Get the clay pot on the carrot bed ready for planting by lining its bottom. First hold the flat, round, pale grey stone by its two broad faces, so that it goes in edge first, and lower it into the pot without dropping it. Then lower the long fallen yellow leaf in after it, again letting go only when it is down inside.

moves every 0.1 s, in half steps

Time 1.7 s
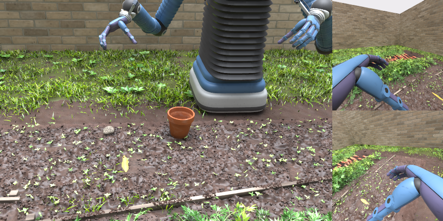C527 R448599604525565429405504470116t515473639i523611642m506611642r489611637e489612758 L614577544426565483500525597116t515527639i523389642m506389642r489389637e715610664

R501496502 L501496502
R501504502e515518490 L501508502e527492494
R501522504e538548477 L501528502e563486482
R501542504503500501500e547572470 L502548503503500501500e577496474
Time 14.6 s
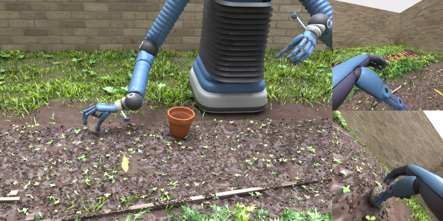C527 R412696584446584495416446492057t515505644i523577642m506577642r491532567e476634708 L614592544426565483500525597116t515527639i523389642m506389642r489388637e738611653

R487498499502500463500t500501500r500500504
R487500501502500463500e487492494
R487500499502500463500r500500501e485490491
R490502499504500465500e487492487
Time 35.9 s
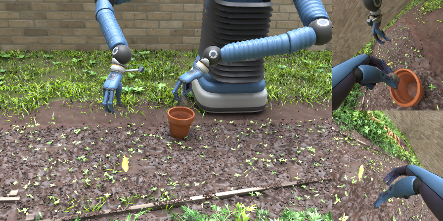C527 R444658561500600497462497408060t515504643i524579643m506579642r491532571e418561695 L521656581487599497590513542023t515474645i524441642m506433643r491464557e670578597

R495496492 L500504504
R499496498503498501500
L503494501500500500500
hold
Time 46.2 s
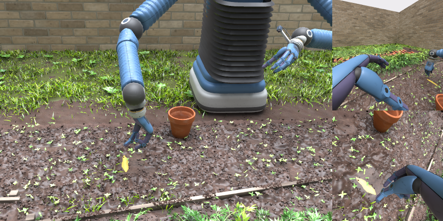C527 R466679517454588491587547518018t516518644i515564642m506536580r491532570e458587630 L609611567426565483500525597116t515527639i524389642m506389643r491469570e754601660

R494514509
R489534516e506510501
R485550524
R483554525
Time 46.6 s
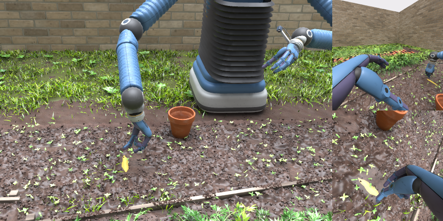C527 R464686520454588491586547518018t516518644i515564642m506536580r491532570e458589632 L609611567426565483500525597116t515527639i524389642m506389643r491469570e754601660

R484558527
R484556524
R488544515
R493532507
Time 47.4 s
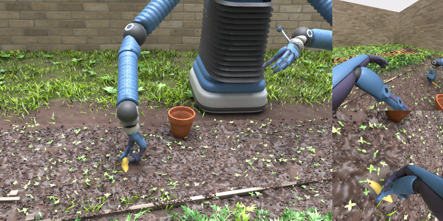C527 R459701524454589491587546518017t516518644i515563642m506536580r491532570e462594632 L609611567426565483500525597116t515527639i524389642m506389643r491469570e754601660

R473502498
R473500498i499502501
R472500497
R473500496i499503502
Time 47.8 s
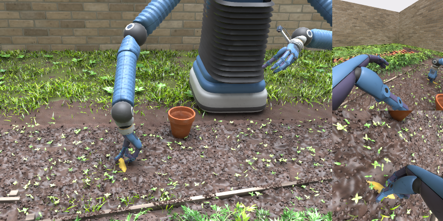C527 R454702523455589491587546518017t516518644i515562641m506536580r491532570e463594631 L609611567426565483500525597116t515527639i524389642m506389643r491469570e754601660

R473500496
R472500497
R475500497i500504502
R480502498
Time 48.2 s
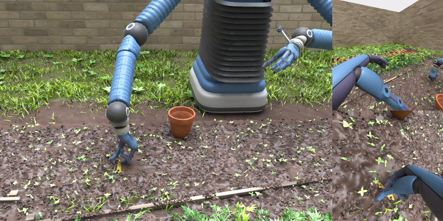C527 R450701522455589491587546518017t516518644i515564642m506536580r491532570e464593629 L609611567426565483500525597116t515527639i524389642m506389643r491469570e754601660

R484502501
R487504501
hold
Ri499499501
hold
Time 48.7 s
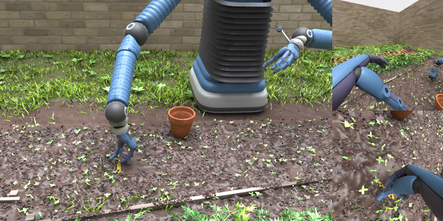C527 R449701522456589491587545518019t516518644i515566642m506536580r491532570e464593629 L609611567426565483500525597116t515527639i524389642m506389643r491469570e754601660

Ri499498501
R491502501i500498501
R494498502i500497501
R497494502498500508500
R502490503497500514500i500496500
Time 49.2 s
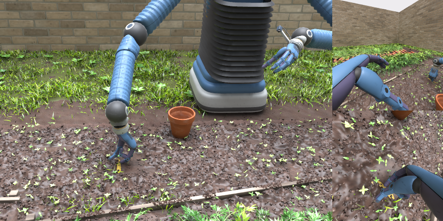C527 R449700522453588491586548518019t516518644i514567644m506536580r491532570e463593630 L609611567426565483500525597116t515527639i524389642m506389643r491469570e754601660

R504486502494500520500
R504484502493500526500i501494499
R504482502493500530500e492492503 L501496502
R504484502494500532500i501493498e496492498
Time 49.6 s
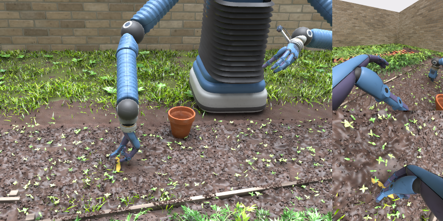C527 R450698522438577487576564515018t516518644i515565643m506536580r491532570e459592633 L609611567426565483500526597116t515527639i524389642m506389643r491469570e754601660

R504486502494500532500
R504492502494500532500
R503492501492500531500
R503492501493500530500i500501500
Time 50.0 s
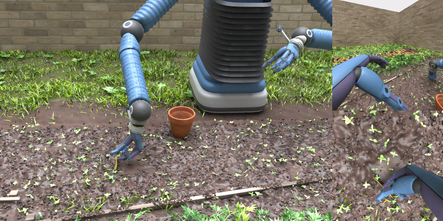C527 R449696523422560484559580512016t516518644i515561642m506536580r491532570e459591633 L609611567426565483500525597116t515527639i524389642m506389643r491469570e754601660

R501496502496500527500i500503500
R502500499496500519500
R499504498497500507500
R497504495501500494500
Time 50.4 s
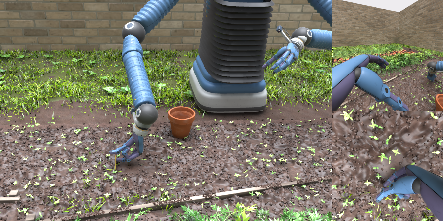C527 R449696522416552483551585510017t516518644i515564642m506536580r491532570e461592631 L609611567426565483500525597116t515527639i524389642m506389643r491469570e754601660

R494502494503500482500
R493498493504500473500
R491494494507500470500
R495496492507500467500
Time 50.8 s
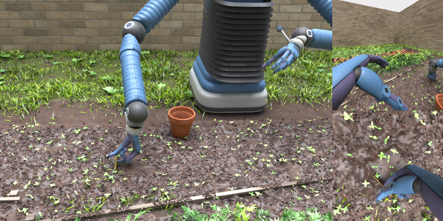C527 R448697520428568485566574514017t516518644i515564642m506536580r491532570e461592631 L609611567426565483500525597116t515527639i524389642m506389643r491469570e754601660

R492496491506500468500
R492496491507500470500
R491496489507500470500
R492496491506500468500
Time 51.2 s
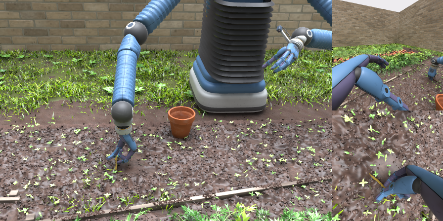C527 R447699518446583489582555517017t516518644i515564642m506536580r491532570e464591628 L609611567426565483500525597116t515527639i524389642m506389643r491469570e754601660

R492496491506500468500
R492496491507500470500
R498498494505500478500t499505500i500496500
R502498499502500489500
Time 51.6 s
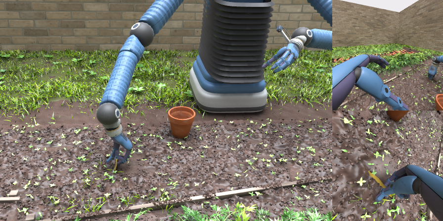C527 R447700517463593493591538519015t516519645i515562642m506536580r491532570e471591620 L609611567426565483500525597116t515527639i524389642m506389643r491469570e754601660

R506496501i500496500
R506496501t498505500i499496500
R505498504t498505500i499496500
R505498504i500495500
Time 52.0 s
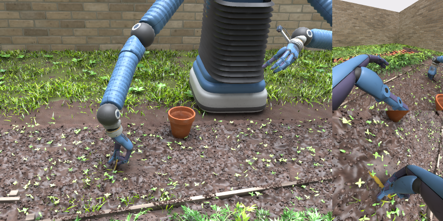C527 R448700517463593493591537519009t516523645i515558642m506536580r491532570e472591620 L609611567426565483500525597116t515527639i524389642m506389643r491469570e754601660

R505496504t499504500i500495500
R507496503t499504500i500495500
R507496503i500495500
R507496503t499504500i500494500
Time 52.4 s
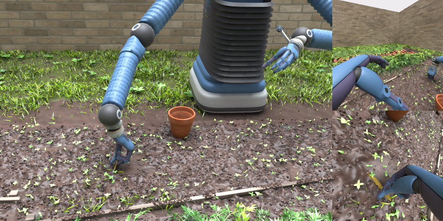C527 R449701517463593493591537519004t516525645i515552643m506536580r491532570e472591620 L609611567426565483500525597116t515527639i524389642m506389643r491469570e754601660

R506496501i500494500
R504496502t499503499i500494500m500499501
R504496502
Rt499503499
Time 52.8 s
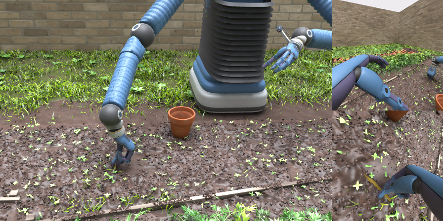C527 R450701517463593493591537519000t516527644i515546643m506536580r491532570e472592621 L609611567426565483500525597116t515527639i524389642m506389643r491469570e754601660

R501494502t499505499
Rt499502500i500496499
Rt499505500i501492497m501499498r500500498
Rt499508500i502488494m501500496r500500496
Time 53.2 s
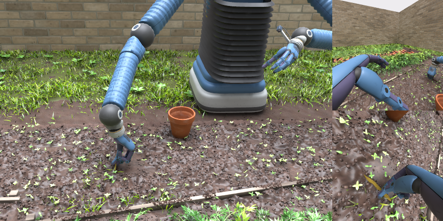C527 R450701517463593493591537519000t516529644i515545643m506536580r491532569e472592621 L609611567426565483500525597116t515527639i524389642m506389643r491469570e754601660

Rt499511500
Rt499512500i502488495m500500496r500501496
R499492503t499510499r500501496
Rm500500496
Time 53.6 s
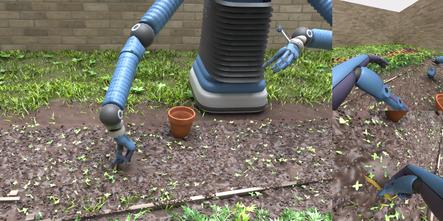C527 R450701517463593493591537519000t516531645i515545643m506536578r491533564e472592621 L609611567426565483500525597116t515527639i524389642m506389643r491469570e754601660

Rm500500496r500501497
Rr500501497
hold
R499492503m500500496r500501497
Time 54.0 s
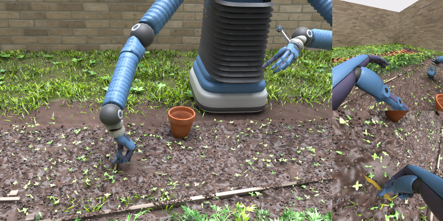C527 R450701517464593493591537519000t516531644i515545643m506537577r491534561e472592621 L609611567426565483500525597116t515527639i524389642m506389643r491469570e754601660

R499488503
R501480502
R504468502m501500496r500502498
R506454506497500499500e470488519
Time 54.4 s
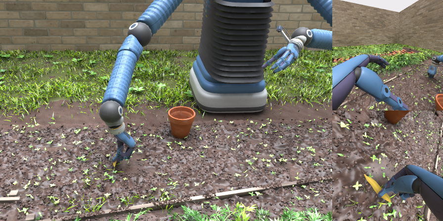C527 R450696517463593492591537519000t516531644i515544643m506537575r491536558e469591623 L609611567426565483500525597116t515527639i524389642m506389643r491469570e754601660

R509438511494498494500
R514422515489496490500
R521410522481494486500
R528404532479494482500
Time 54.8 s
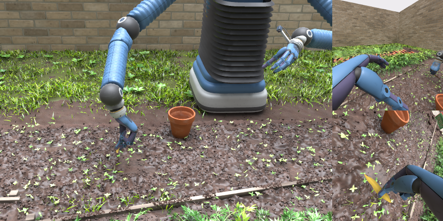C527 R454680521470594482593533518000t516531644i515544643m507537575r491536557e454587636 L609611567426565483500525597116t515527639i524389642m506389643r491469570e754601661

R536402541478492481500
R544410548478492481500e429472586
R552418552477492482500
R557426556477492482500
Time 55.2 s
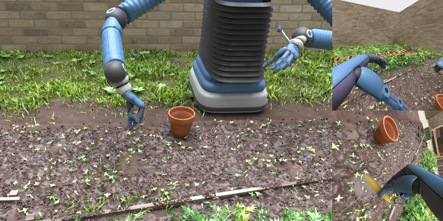C527 R465663530483592465595524519000t516531644i515544643m507537575r491536557e437581655 L609611567426565483500525597116t515527639i524389642m506389643r491469570e754601660

R563434562477492479500
R565442565477492479500
R570452569478490481500
R573460570477490482500
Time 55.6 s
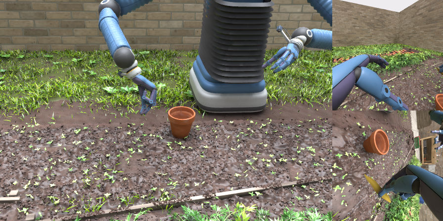C527 R480652543498587450596515522000t516531644i515544643m507537575r491536557e427573673 L609611567426565483500525597116t515527639i524389642m506389643r491469570e754601660

R574468571477492482500e470466564
R575474573477492482500e475468558
R578480574477490479500e482478554
R578488574477490479500
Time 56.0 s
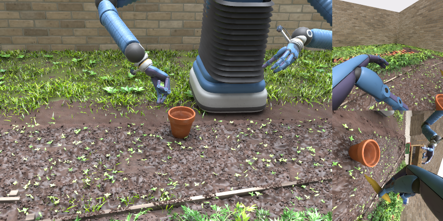C527 R497647558513576437596506526000t516531644i515544643m507537575r491536557e420565686 L609611567426565483500525597116t515527639i524389642m506389643r491469570e754601660

R578494574477492482500
R577498572478492483500
R573504570478492483500
R566508562480492484500
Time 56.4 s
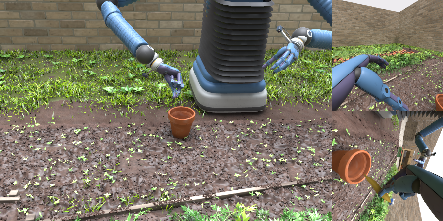C527 R513647572525563426595499531000t516531644i515544643m507537575r491536557e420567698 L609611567426565483500525597116t515527639i524389642m506389643r491469570e754601660

R549506547485494488500e518552548
R529502527490496492500
R512500511
hold
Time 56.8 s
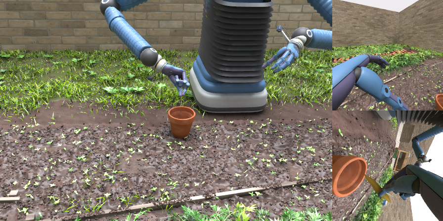C527 R519648577529557423594496533000t516531644i515544643m507537575r491536557e423575705 L609611567426565483500525597116t515527639i524389642m506389643r491469570e754601660

hold
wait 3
Rt497509499i502489494m500500496
R503498501
hold
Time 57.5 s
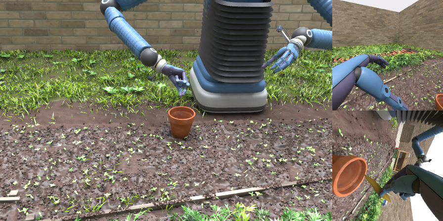C527 R519648577530557423594496533000t516531644i515544643m506537575r491536557e423575705 L609611567426565483500525597116t515527639i524389642m506389643r491469570e754601660

hold
R500496500
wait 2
R501508502
R501522502503500501500
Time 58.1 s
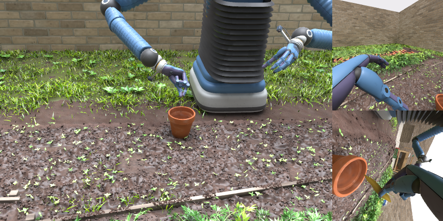C527 R519649577530557423594496533000t516532644i515544642m506537575r491536557e423576705 L609611567426565483500525597116t515527639i524389642m506389643r491469570e754601660

R501540502506500501500
R500552500506500501500e516532492
R499560503505500504500e521538492
R499562503505500504500e522540493
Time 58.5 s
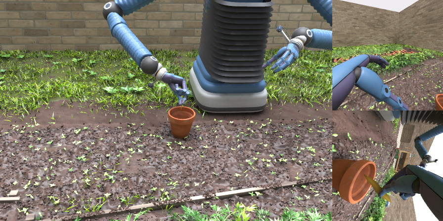C527 R519660577529560426594496533000t516532644i515544642m506537575r491536557e426582705 L609611567426565483500525597116t515527639i524389642m506389643r491469570e754601660

R501562502506500501500e523542492
R501560502507502500500e523540492
R500548500507502503500
R500540500508500505500
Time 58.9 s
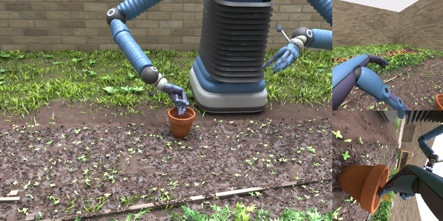C527 R519674577528564428594495532000t516532644i515544643m506537575r491536557e431590703 L609611567426565483500525597116t515527639i524389642m506389643r491469570e754601660

R499528498507500503500
R500522500508500502500
R500516500508500502500
R502510499
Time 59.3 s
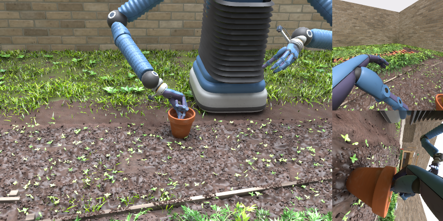C527 R519680577527569432595495532000t516532644i515544643m506537575r491536557e432592701 L609611567426565483500525597116t515527639i524389642m506389643r491469570e754601660

R502504499
R501500502501500502500
hold
hold
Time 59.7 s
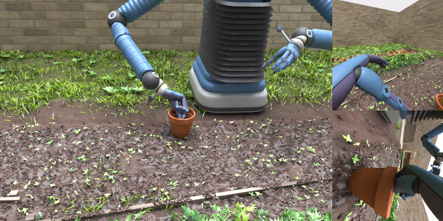C527 R519681577526569433595495532000t516532644i515544643m506537575r491536557e432592700 L609611567426565483500525597116t515527639i524389642m506389643r491469570e754601660

R500496500
Rt499505500i501493497m500500498
Rt500501500i500499500m500500499
Rt500499500i500501500m500500499
Rm500500499
Rt499499500i500501499m500500499
